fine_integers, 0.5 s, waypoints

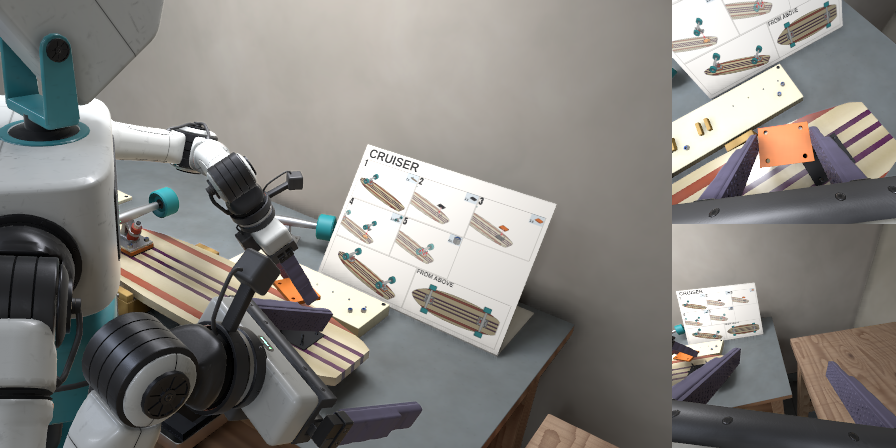R 365 -339 333, 81 41 -43, 36 -91 -19, 128. L 442 150 119, 49 12 -86, 22 -98 0, 76. Base. Camera 151 -827 748, 30 84 -44, 95 -30 8
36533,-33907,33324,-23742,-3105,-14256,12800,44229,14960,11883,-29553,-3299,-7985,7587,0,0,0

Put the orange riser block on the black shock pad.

36534,-33846,33352,-23727,-3109,-14259,12800,43067,9246,11883,-27793,-8148,-7576,7030,-7,0,-3
